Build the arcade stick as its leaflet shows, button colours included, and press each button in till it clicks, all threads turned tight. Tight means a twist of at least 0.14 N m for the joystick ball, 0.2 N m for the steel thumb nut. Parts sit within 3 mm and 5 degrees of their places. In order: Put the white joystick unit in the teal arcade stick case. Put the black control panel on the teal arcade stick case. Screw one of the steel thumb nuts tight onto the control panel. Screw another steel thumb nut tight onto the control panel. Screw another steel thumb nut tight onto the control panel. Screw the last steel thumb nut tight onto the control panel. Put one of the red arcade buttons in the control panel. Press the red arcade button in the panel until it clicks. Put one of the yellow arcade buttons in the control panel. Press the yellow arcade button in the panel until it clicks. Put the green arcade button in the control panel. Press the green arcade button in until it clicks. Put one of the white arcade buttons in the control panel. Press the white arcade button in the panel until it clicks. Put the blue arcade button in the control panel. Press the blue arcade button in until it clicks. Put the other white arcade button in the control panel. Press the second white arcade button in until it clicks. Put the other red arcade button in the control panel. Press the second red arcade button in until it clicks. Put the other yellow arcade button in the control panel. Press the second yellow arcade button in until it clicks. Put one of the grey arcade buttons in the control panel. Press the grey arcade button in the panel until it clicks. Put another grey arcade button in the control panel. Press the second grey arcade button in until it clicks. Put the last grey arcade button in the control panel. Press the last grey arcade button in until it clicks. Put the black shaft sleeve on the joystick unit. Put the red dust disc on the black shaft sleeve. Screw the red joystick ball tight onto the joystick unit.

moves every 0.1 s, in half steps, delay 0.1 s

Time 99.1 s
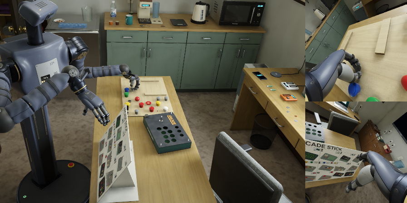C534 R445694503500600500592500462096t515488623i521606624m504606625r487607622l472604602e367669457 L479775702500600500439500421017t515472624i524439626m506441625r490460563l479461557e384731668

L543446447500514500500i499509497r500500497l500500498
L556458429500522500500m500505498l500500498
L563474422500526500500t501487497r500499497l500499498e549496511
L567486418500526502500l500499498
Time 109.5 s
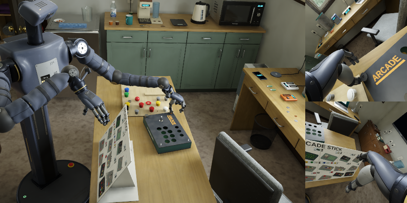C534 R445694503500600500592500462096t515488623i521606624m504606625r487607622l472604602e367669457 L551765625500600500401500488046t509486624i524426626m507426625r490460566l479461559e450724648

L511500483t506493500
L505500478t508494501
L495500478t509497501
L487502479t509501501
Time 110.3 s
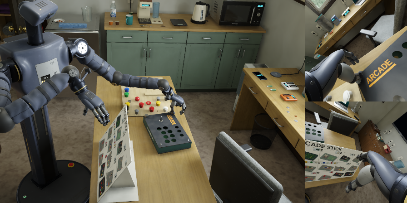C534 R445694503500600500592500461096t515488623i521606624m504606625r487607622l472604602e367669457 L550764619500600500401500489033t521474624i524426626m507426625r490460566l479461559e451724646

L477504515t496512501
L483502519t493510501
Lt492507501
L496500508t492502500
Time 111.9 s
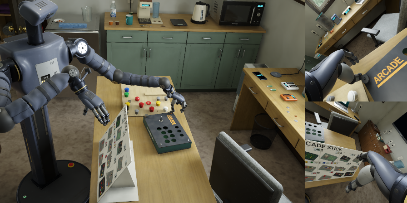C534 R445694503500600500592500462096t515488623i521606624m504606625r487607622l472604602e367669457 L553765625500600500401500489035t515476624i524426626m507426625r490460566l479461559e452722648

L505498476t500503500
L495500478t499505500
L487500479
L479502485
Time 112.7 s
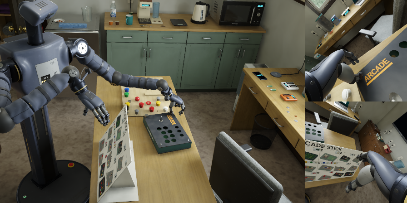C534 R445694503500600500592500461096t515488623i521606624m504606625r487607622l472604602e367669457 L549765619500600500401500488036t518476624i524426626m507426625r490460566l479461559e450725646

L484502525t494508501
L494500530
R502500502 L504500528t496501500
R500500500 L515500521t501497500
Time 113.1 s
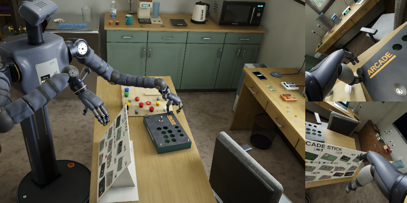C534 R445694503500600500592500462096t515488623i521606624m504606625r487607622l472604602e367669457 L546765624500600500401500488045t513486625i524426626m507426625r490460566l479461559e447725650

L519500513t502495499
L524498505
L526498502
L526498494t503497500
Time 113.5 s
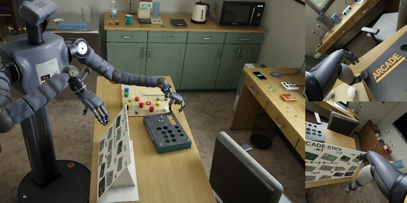C534 R445694503500600500592500462096t515488623i521606624m504606625r487607622l472604602e367669457 L550765626500600500401500489042t513483624i524426626m507426625r490460566l479461559e449724650

L523500483t504496500
L513500477
L504500474
L493500478t501501500
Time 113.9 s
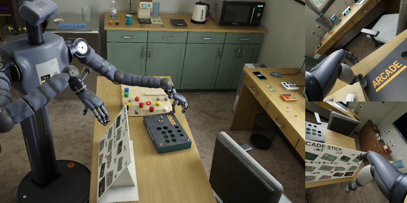C534 R445694503500600500592500462096t515488623i521606624m504606625r487607622l472604602e367669457 L554765623500600500401500489038t516479624i524426626m507426625r490460566l479461559e453722646

L485500479
L479502485t500503501
L475502490
L470502500t499506501
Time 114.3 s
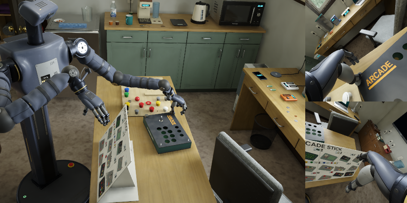C534 R445694503500600500592500462096t515488623i521606624m504606625r487607622l472604602e367669457 L552765619500600500401500489034t517475624i524426626m507426625r490460566l479461559e452723645

L469502510t498509501
L475500520t496510501
L486498527500498500500t495506500
L496500530500486500500
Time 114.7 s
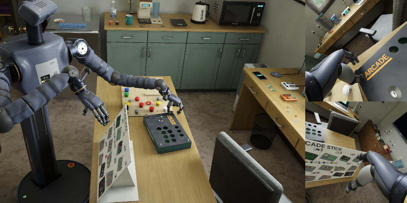C534 R444694503500600500592500462096t515488623i521606624m504606625r487607622l472604602e367669457 L546765621500600500401500488043t517484625i524426626m507426625r490460566l479461559e448726648

L504500530500476500500t497499499
L511500525500470500500t500497500
L517498521500468500500t501496500
L521500515500468500500
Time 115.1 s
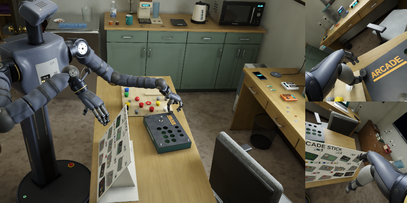C534 R445694503500600500592500462096t515488623i521606624m504606625r487607622l472604602e367669457 L547765627500600500404500471044t513484624i524426626m507426625r490460566l479461559e448726648

L523500509500468500500t502496500
L522500501500468500500t503495500
L516500493502468500500t504497500
L509500487502468500500t504498500
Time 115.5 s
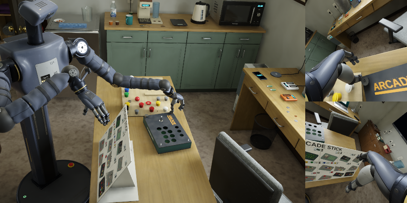C534 R445694503500600500592500462096t515488623i521606624m504606625r487607622l472604602e367669457 L552765629500600499414500449039t514480624i524426626m507425625r490460566l479461559e452725641

L501500482500468500500
L493498482500468500500t502501500
L485500481500468500500t501503500
L477500481500468500500t499503500
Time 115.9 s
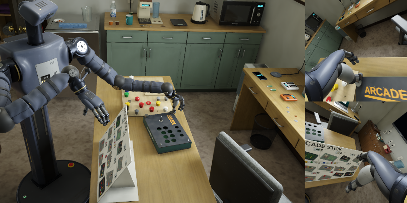C534 R445694503500600500592500462096t515488623i521606624m504606625r487607622l472604602e367669457 L552765625500600499428500430037t517477624i524426626m507426625r490460566l479461559e456724633

L471500480500468500500t498504500
L463498486502468500500t497504500
L460496494502472500500t497503500e490512493
L472500498500482500500t499501500
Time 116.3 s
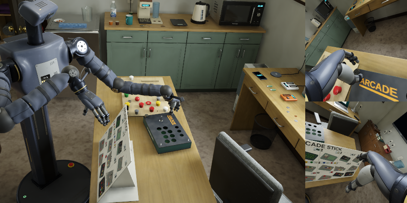C534 R445694503500600500592500462096t515488623i521606624m504606625r487607622l472604602e367669457 L545765622501600500446500416040t516481624i524426626m507426625r490460566l479461559e455726627

L490500501
Lt500499500
hold
Lt500496500i500505500m500504500
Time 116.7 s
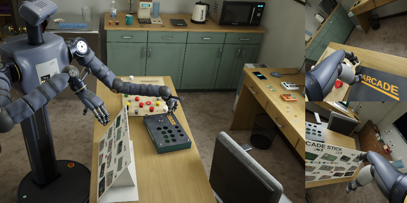C534 R445694503500600500592500462096t515488623i521606624m504606625r487607622l472604602e367669457 L543765622501600500451500413041t515481624i524426626m507426625r490460566l479461559e454727627

L498500500500502502500t500495500i499506500m500505500
L496500500500504502500i500506500
L498500500500506500500t500496500i500506499m500505500
L500500500500506500500t500496500i500506499m500505500
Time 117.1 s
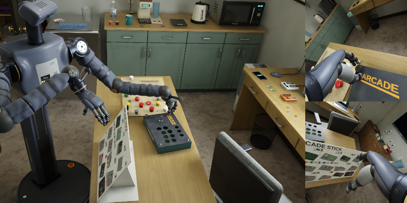C534 R445694503500600500592500462096t515488623i521606624m504606625r487607622l472604602e367669457 L542765622500600500449500414031t515477624i524432626m507430625r490460566l479461559e454727628

L500500500500506500500i500506500m500505500
L500500500500506500500t500496500m500505500
L500500500500506500500t500496500i500504500m500505500
L498500500500506500500t500496500i500501500m500505500
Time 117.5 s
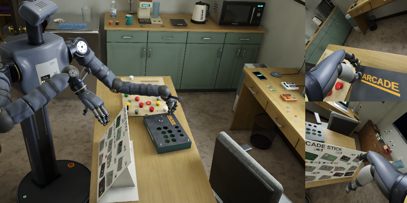C534 R445694503500600500592500462096t515488623i521606624m504606625r487607622l472604602e367669457 L542765622500600500446500416021t515473624i524437626m506436625r490460566l479461559e453727629

L498500500500508500500t500501500m500505500
L500500500500512500500m500505500
L500500500500522500500t500494499i499505499m500502499
L500500498500532500500t501488497i499507498m499503497r500500497l500499498
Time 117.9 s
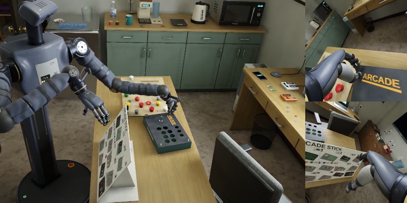C534 R445694503500600500592500462096t515488623i521606624m504606625r487607622l472604602e367669457 L542765622500600500439500421020t515474625i524438626m507440626r490460566l479461559e452728631

L500500498500538500500t500491498i499505498m500502498l501500497
L500500498500540500500t500492498i499506498r500500497
L500500500498540500500t500491498i499507498m500503499r500500497l501500497
L500498500498538500500t500489497i499508497m500504498r500500497
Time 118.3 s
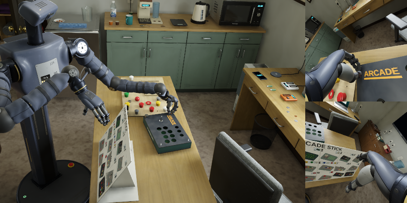C534 R445694503500600500592500462096t515488623i521606624m504606625r487607622l472604602e367669457 L542765622500600500420500440017t516471624i524438626m506440625r490460563l479461557e449729637

L500498498500538500500t500488496i499509497m500505498l500500498
L500500498500536498500t499486496i498510497r500500497l500500498
L500498498498524498500l500500498
Lr500499497l500499498
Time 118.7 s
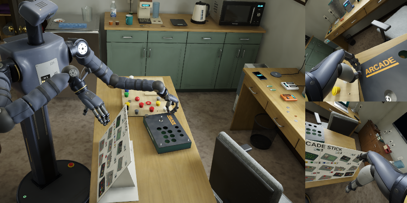C534 R445694503500600500592500462096t515488623i521606624m504606625r487607622l472604602e367669457 L542765622500600500407500463016t516470624i524437625m506441624r490460559l479461554e446729645

L500498498500502500500i499511497
hold
L500498496500502500500t499482494i498513496m499506497r499499499l500499499
L500498496500516500500t500472489i497517493m499511495r499498499
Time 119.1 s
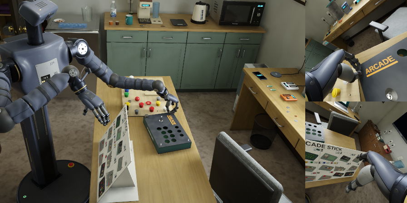C534 R445694503500600500592500462096t515488623i521606624m504606625r487607622l472604602e367669457 L542765622500600500406500465016t516470624i524438626m506441624r490459557l479460552e446729646

L500498498500530500500t501469487i497519492m499512494l500499499
L500498498500536500500t501468487i497520492m500513494l500499499e496484536
L500498498500538500500r500499499
L500498498498538500500
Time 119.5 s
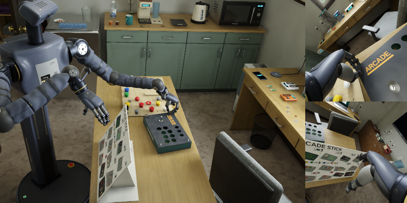C534 R445694503500600500592500462096t515488623i521606624m504606625r487607622l472604602e367669457 L542765622500600500401500485014t517469624i525438625m506442624r490458556l478459551e445727650

L500498496498538500500t499469486
L500498496500538500500
L498498494500540500500
L498498494498540500500t495469486m499511494
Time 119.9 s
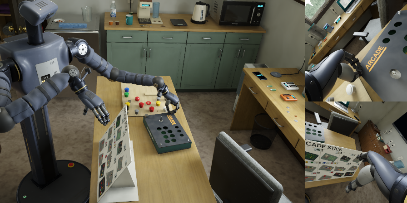C534 R445694503500600500592500462096t515488623i521606624m504606625r487607622l472604602e367669457 L543765622500600501401500512014t520469624i525438626m506443624r490457556l478458551e445723657

L498498494498540500500
L498498494498538500500
L500498496500538502500
L500498494500540502500t492470487i496521492m501510495
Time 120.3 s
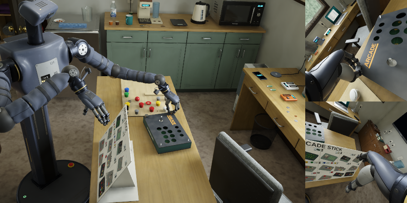C534 R445694503500600500592500462096t515488623i521606624m504606625r487607622l472604602e367669457 L543765622500600500408500539012t521468624i525438626m504444624r490457556l478458551e446719661

L498498494498540500500
L498498494498540500500
L498498494500538500500t490470487
L496498494500524502500
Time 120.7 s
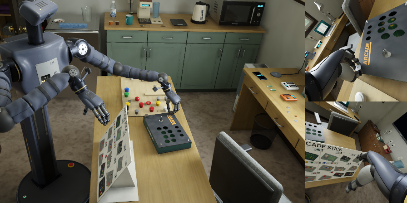C534 R445694503500600500592500462096t515488623i521606624m504606625r487607622l472604602e367669457 L543765622500600500422500563012t522468624i525437626m504445624r490457556l478458551e449716662

L496498494t487470486m501508496
hold
L496498494500504500500t485470486m501507496
hold
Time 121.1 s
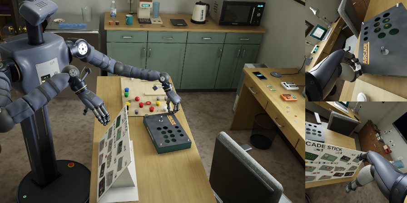C534 R445694503500600500592500462096t515488623i521606624m504606625r487607622l472604602e367669457 L543765622500600500426500568012t523468624i525437626m505445624r490457556l478458551e451715661

hold
Lt491476491i496517494m501505497
L496496494t495492498i499506498m500502499
Lt500501500i500499500m500499500
L496494494t499502500i500498500m500497500
L496494494t499503500i500497500m500496500
L496494494t499504500i500496500m500495500
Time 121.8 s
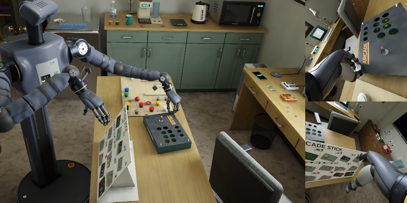C534 R445694503500600500592500462096t515488623i521606624m504606625r487607622l472604602e367669457 L543765622501600500427500568015t524470624i525435626m504445624r490457556l478458551e451715661

Lt495512500i500490499m501483500r500502504l500501504
L498496498500496502500t493511500i499491499m501481500r500501504l500501503
L500498504500482502500t493507500i499494499m502485500r500502507l501502506
R502500502 L500500506500464500500t496501500m501496501l500501503
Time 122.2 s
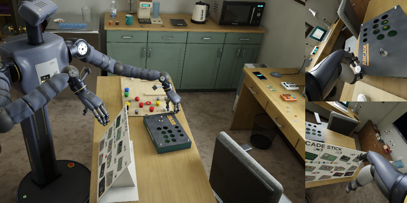C534 R444694503500600500592500461096t515488623i521606624m504606625r487607622l472604602e367669457 L543764621500600500427500568036t520480624i525427625m505429624r490459559l478459553e451715661

L498502502500442500500t498499500i499500500r500500504l500500503
L498500498500424500500r500500502l500500502
L500498498500416500500r500500502
L500498498500414500500r500500502
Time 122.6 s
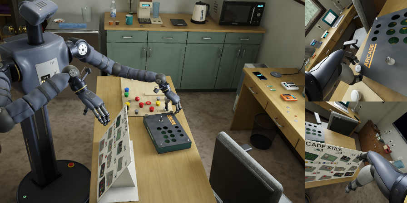C534 R445694503500600500592500462096t515488623i521606624m504606625r487607622l472604602e367669457 L542764622499600500406500535041t516481624i524425625m506425625r490459564l478460557e447718662

L500500500502414500500r500500502l501500501
R498500500 L500500498502416500500
L500500498502432500500
L500500498502450500500l500501501
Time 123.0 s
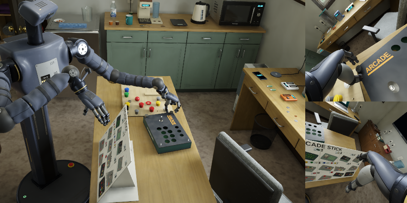C534 R445694503500600500592500462096t515488623i521606624m504606625r487607622l472604602e367669457 L543764622500600499404500474041t515481624i524425625m506425625r490459566l479460559e446725651

L500504500502472500500
R500498500 L498508502
hold
L498504502
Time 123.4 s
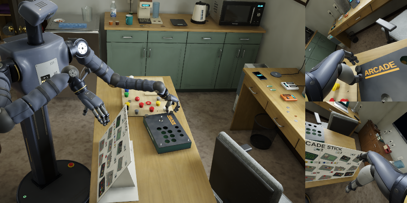C534 R445694503500600500592500462096t515488623i521606624m504606625r487607622l472604602e367669457 L543764622500600500412500452041t515481624i524425625m506425625r490460566l478461560e448727645

hold
hold
L500498500500502500500t500497500i500503500m501504500
R500500500 L502498500500506500500t500496500i500504500m501505500
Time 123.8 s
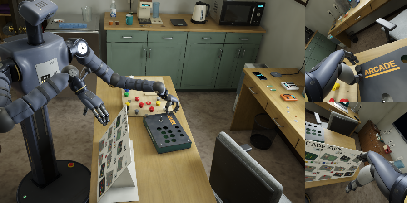C534 R445694503500600500592500462096t515488623i521606624m504606625r487607622l472604602e367669457 L542765622500600500412500452041t515481624i524425625m506425625r490460566l478461560e448727645

L502498502500506500500i500504500m500505500
L500500500500506500500t499496500i500504500m500505500
L500500500500506500500i500504500m500505500
L500500500500506500500t500497500i500504500m500505500
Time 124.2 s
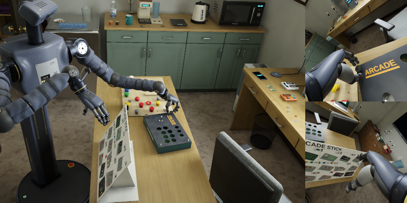C534 R445694503500600500592500462096t515488623i521606624m504606625r487607622l472604602e367669457 L543765622500600500410500455032t515477624i524430625m506431625r490460566l478461560e448727646

L500498500500506500500t500496500i500504500m500505500
L500498500500506500500i500504500m500505500
L500500500500506500500t500496500i500504500m500505500
L500500500500510500500t500499500i500504500m500506500
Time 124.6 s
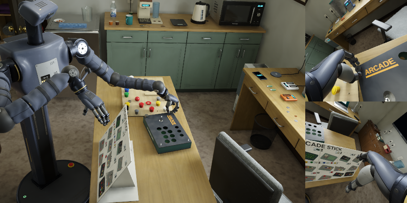C534 R445694503500600500592500462096t515488623i521606624m504606625r487607622l472604602e367669457 L543765622500600500409500459022t515473624i524435625m506437626r490460566l478461560e447727647

L500500500500522500500t500501500i500504500m500501499
L498500500498532500500i500504500m500500499
L498500500498538500500t500498500i500499500m500502499
L498500500500540500500t501486496i499505498m499509497r500500498l501499499
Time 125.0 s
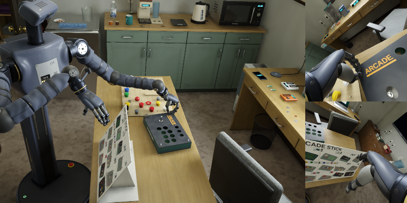C534 R445694503500600500592500462096t515488623i521606624m504606625r487607622l472604602e367669457 L543765622500600500404500473021t515474624i524438626m506439625r490460566l478461560e446726650

L500500500500538500500t502473491i498512495m499514494r500500497l501500497
L500500500500538500500m499514494
L500498498500538500500t501478493m500512495r500500497l501500497
L500498498500538500500m500510495r500500497l501500497
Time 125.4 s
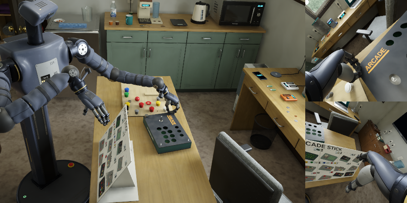C534 R445694503500600500592500462096t515488623i521606624m504606625r487607622l472604602e367669457 L543765622500600500400500502015t516470624i524438625m506442625r490460564l479461557e446723657

L498498498498538500500t500477492i498513496
L498498496498538500500t499473490i498515495m499511495r500500497l500500498
L498498496498540500500t498471488i498517494m499512494l500500498
L498498496500540500500t497470487i497519493r500499497
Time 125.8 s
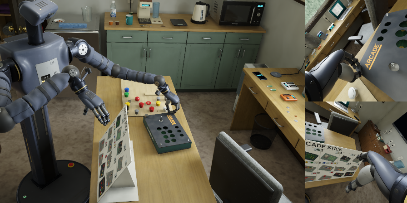C534 R445694503500600500592500462096t515488623i521606624m504606625r487607622l472604602e367669457 L543765622500600500404500529014t519470624i523437625m506444624r490460561l479461554e447719661

L498498496500540500500r500499497l500499498
L500498496500538500500
L498498496500538500500t494472488i497520492r500499498
L498498496498538500500
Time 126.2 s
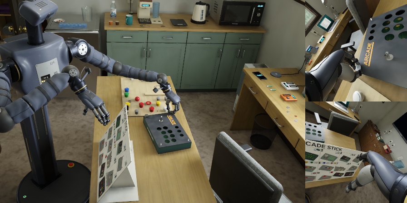C534 R445694503500600500592500462096t515488623i521606624m504606625r487607622l472604602e367669457 L543765622500600500416500555012t522468623i523437626m505446624r490459557l479460552e449715663

L498496494498524500500t490472488r499499499l500499499
L496496494500510500500
L496496494t487472487m501507495r499499499
hold
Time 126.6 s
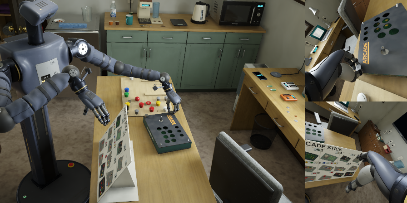C534 R445694503500600500592500462096t515488623i521606624m504606625r487607622l472604602e367669457 L543765622500600500427500568011t524467623i523437626m505447624r490458556l478459551e451714662

Lt494479492i499516495m501506497l500499500
Lt495493498i500506499m500502499l500499500
L496494494t500501500i499499500m499499500l500501500
Lt499502500i499498500m499498500r500501500l500501500
L496494494t499503500i499497500m500496500
L496492494t499504500i500496500m500495500
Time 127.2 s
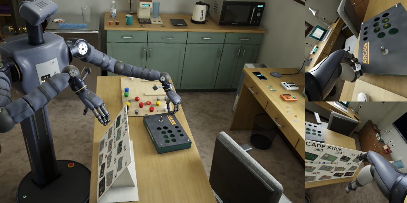C534 R445694503500600500592500462096t515488623i521606624m504606625r487607622l472604602e367669457 L543765622500600500427500569014t526469623i523434626m504446624r490458556l478459551e451714662

Lt494513501i500490500m501481501r500501502l501500501
L496494494t492511501i500493499m501477500r500501506l501501505
L498496498500496502500t492507501m502479500r500501505l501501504
R500500500 L500498502500482500500m501494500
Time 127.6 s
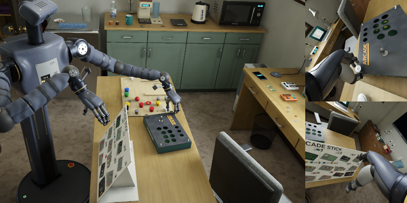C534 R445694503500600500592500461096t515488623i521606624m504606625r487607622l472604602e367669457 L543764621500600500428500569036t521479624i523426626m505430625r490459558l478460552e451713662

L500500504500464500500i501500500m501502501r500500505l501502503
R500500502 L498500502500442500500t499500500m500505501e478520503
L500500500500424500500t499500500l501501503
L500500498500416500500r500500502
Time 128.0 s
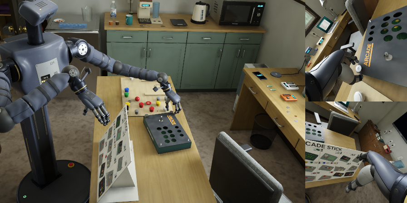C534 R445694503500600500592500461096t515488623i521606624m504606625r487607622l472604602e367669457 L543764622500600500413500549041t516481625i524426625m506424625r490460564l479462557e448715663

L500500498502414500500
L500500500502414500500l500499501
L500500498502416500500
L500498498502430500500
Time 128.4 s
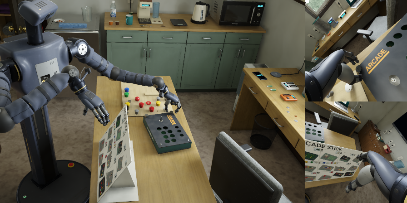C534 R445694503500600500592500462096t515488623i521606624m504606625r487607622l472604602e367669457 L543764622500600499401500489041t515481625i524426625m506425625r490460566l479462559e446723656

L500498498502450500500
L500504500502474500500
L498510502
hold
